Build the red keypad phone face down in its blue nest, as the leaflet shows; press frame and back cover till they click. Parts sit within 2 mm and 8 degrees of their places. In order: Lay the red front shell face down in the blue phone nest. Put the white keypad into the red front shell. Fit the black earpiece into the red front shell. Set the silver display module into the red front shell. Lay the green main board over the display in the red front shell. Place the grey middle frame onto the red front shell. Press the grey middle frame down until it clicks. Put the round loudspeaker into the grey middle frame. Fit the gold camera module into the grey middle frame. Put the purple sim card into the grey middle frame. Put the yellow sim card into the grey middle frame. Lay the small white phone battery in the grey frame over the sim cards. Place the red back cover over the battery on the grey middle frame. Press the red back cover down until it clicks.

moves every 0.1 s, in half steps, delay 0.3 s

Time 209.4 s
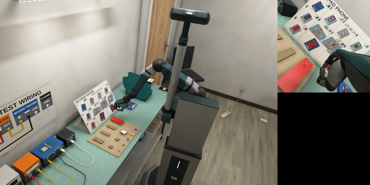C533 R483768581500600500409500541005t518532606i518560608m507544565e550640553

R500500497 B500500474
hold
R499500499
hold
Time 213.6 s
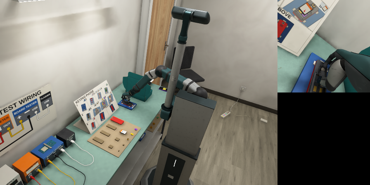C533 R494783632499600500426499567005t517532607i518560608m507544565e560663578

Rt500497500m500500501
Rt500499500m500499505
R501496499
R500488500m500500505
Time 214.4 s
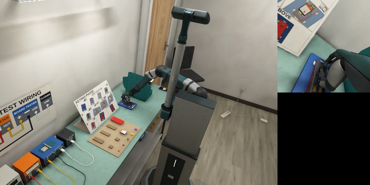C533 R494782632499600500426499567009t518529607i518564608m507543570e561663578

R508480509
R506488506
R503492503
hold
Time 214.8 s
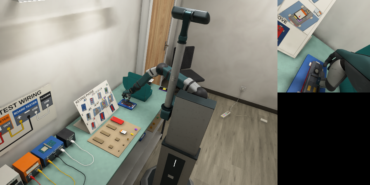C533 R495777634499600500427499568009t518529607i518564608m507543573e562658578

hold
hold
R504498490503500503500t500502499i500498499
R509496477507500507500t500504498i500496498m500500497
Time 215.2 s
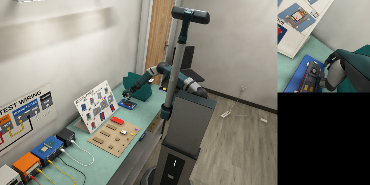C533 R496775635499600500427499568009t518529607i518564608m507543574e563656578

R516492462513498516500t500502499i500499499m499500500
R523490449517496520500t500503499i500498499m500500498
R529490438521494524500i500498500m500500497
R532488432524494527500
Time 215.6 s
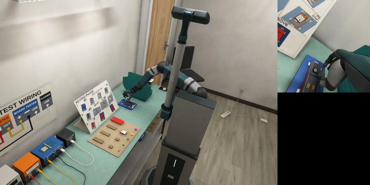C533 R497775632495600504427494568006t518532606i518562607m507543573e563654577

R533488428525494529500t500498501i500501501m500500502
R532488427524494527500t500498501m500500502
R532492430522494529500
R529492435521494527500m500500502
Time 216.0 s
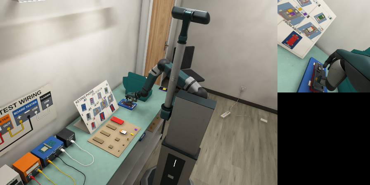C533 R502772620477596519427471562003t518534605i518560607m506543570e562648574

R523494447517494523500
R516496459513496516500
R510498473508496511500
R506500486504498507500
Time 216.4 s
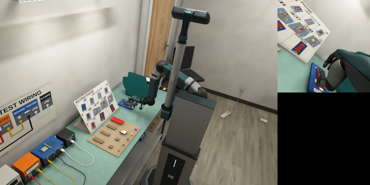C533 R508769607459585532433448553005t518532606i518562608m506543573e560650572

hold
R500500497
hold
hold
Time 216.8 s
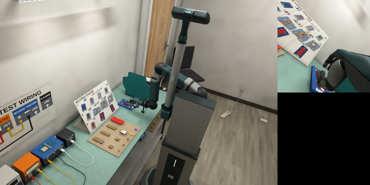C533 R510768602452581535436441549005t518532606i518562608m506543574e558654571

B499500500
B493500500
B482500500
B468500501
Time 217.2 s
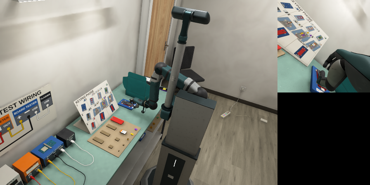C533 R510768602452581535436441549005t518532606i518562608m506543574e557654571

B456500501
B446500502
B439500502
B435500502
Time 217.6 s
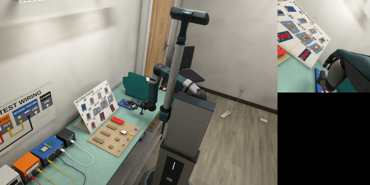C533 R505768593452581535436441549005t518532606i518562608m506543574e554654565

B435500502
B438500503
B443500503
B452500502
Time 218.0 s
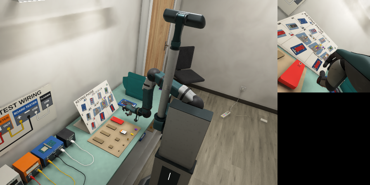C533 R493768570452581535436441548005t518532606i518562608m506543574e542654543

B462500501
B475500501
B488500500
hold
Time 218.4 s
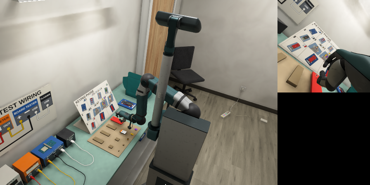C533 R482768549452581535435441548005t518532606i518562608m506543574e531654521

hold
hold
hold
hold
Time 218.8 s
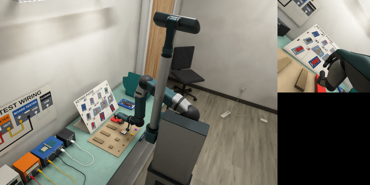C533 R480768546452581534435441548005t518532606i518562608m506543574e527654515

hold
R507500493497500497500
R516502482494498491500
R527502468490498484500
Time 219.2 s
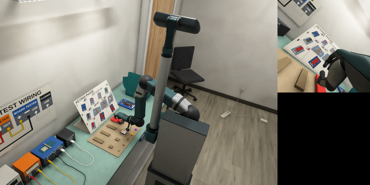C533 R480768546452581534435441548005t518532606i518562608m506543574e527654515

R537504458488496479500
R546504450483496474500
R550506443481496471500
R552506441481494469500
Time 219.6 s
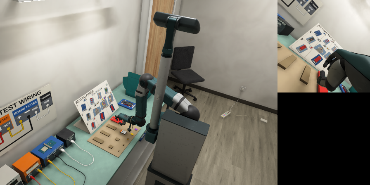C533 R484769541458586530430449550006t518532606i518562608m506543574e528651514

R552508441481494469500
R552508441479494467500
R550508440481494469500
R544514445483492472500
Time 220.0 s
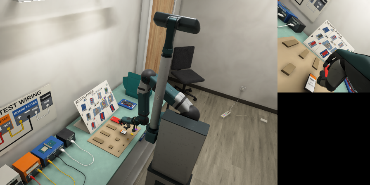C533 R495771529476596517420471552006t518532606i518562608m506543574e530642510

R536520457486494477500
R522526473492496486500
R509530489496498493500
R501524499
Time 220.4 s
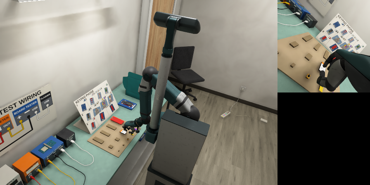C533 R506774517496600504414495551006t518532606i518562608m506543574e531635506

R499514501
hold
hold
hold
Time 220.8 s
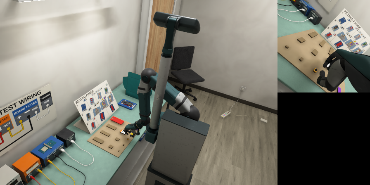C533 R508779514501600501413500550006t518532606i518562608m506543574e529638506

R497510497
R493522493
R492528491499498501500
R493528493
R494524497
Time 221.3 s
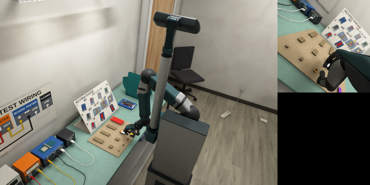C533 R508780514501600501413500550006t518532606i518562608m506543574e528639506

R499520499
R499514499
R499508499
hold
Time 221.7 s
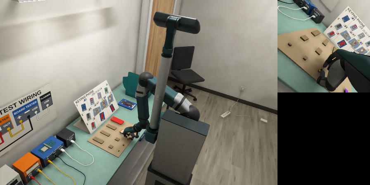C533 R506785513500600500413500549006t518532606i518562608m506543574e525645506

hold
Rt500505500i500495500
hold
hold
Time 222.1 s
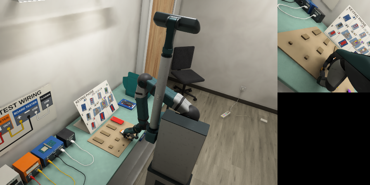C533 R506788513500600500413500549006t518532606i518562608m506543574e525647507

Rt500498500i500499500
Rt500500499i500498499m500500499
Rt501501498i501497498m500500497
hold
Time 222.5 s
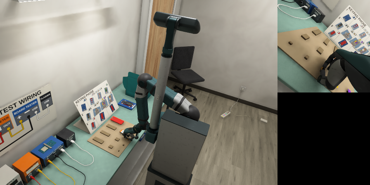C533 R506787513500600500413500549001t517535607i518559608m506543574e525647507

R501496501t501503499i501497499m500500497
R501488501t500503499m500500497
R501480499i500497499m500500497
R501474499m500500497
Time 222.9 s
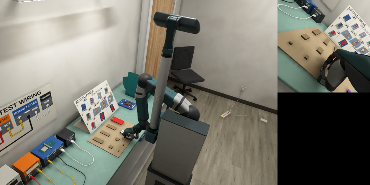C533 R506787513500600500413500549001t518535605i519558607m506543571e525647507

R500476500m500500497
R500480500m500500497
R500486500
R500492500
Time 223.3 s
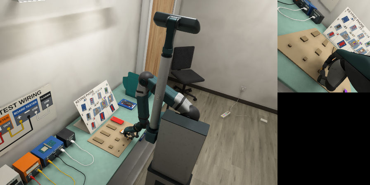C533 R506783513500600500413500549001t518535606i518558608m507543568e526643506

R500496500m500501499
hold
hold
hold
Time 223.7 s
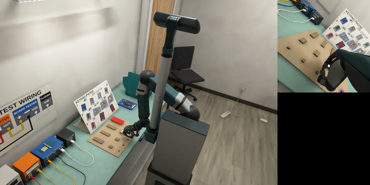C533 R506781513500600500413500549001t518535606i518558608m507543565e527640505

R487496504
R470490512500498500500
R446482522
R426476530500498500500
R410470537500498500500
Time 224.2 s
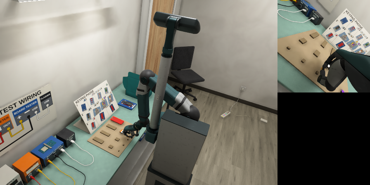C533 R505780513500600500413500549001t518535606i518558608m507544565e527640505

R403468541501498501500
R402468540501498501500
R408470537500498500500
R426474530500498500500
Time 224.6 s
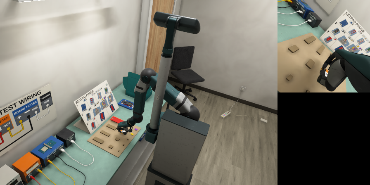C533 R491776519500600500412500547001t518535606i518558608m507544565e528636503

R446482522
R467488512
R482494507
hold
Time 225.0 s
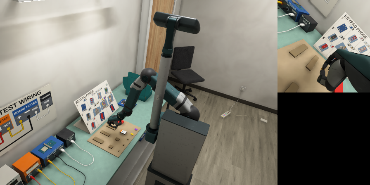C533 R472770527501600500411500546001t518535606i518558608m507544564e528635502

hold
R500498500
hold
hold
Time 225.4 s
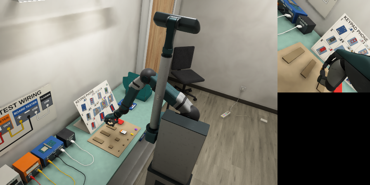C533 R467768529500600500411500546001t518535606i518558608m507544564e528636502

B505500500
B513500500
B523500500
B532500499
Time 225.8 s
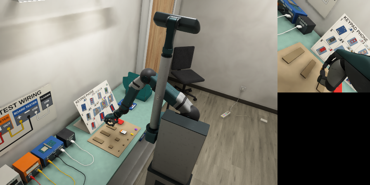C533 R467768529500600500411500546001t518535606i518558608m507544564e528636502

B541500499
B549500499
B556500499
B562500499
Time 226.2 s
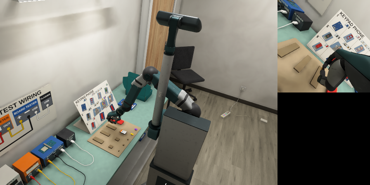C533 R472768538500600500411500546001t518535606i518558608m507544564e532636509

B566500499
B570500499
B572500499
B573500499
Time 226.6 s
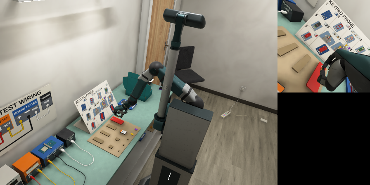C533 R484768560500600500411500546001t518535606i518558608m507544564e542636529

B571500499
B570500499
B566500499
B562500499
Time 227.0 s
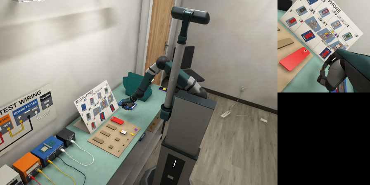C533 R498768587500600500411500546001t518535606i518558608m507544564e556636556

B556500499
B549500499
B541500499
B532500500
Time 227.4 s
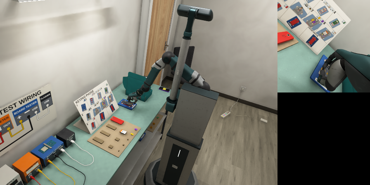C533 R511768611500600500412500547001t518535606i518558608m507544564e569636580

B523500500
B513500500
hold
hold
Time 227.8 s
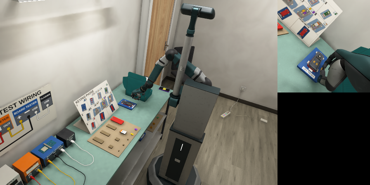C533 R518768626500600500412500547001t518535606i518558608m507544564e578636596

hold
hold
hold
R487502504
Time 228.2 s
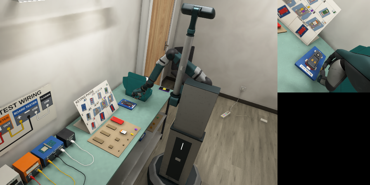C533 R519768627500600500412500547001t518535606i518558608m507544564e580636599

R470506507
R447510515
R428514520499498501500
R412516524
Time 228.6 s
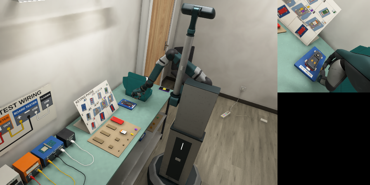C533 R518769628500600500412500547001t518535606i518558608m507544564e579636599

R405520526
R412524524499500501500
R426528519
R455530511
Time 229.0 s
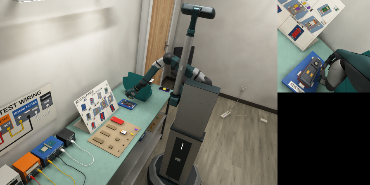C533 R502772632500600499411500546001t518535606i518558608m507544564e575645600

R482532504
R499524501
R501514501
R500504500
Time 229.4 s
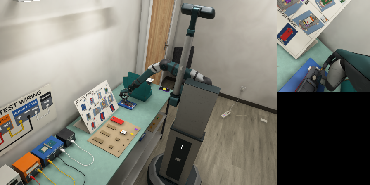C533 R489778636500600498411501546001t518535606i518558608m507544564e570659601

Rt500503499i501496498
hold
hold
R500506497
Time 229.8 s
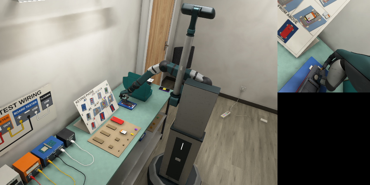C533 R489781636499600498411500546001t518535606i518558608m507544564e570663601

R500510494501500501500
R500512494
R501512496500500500500
R500510497
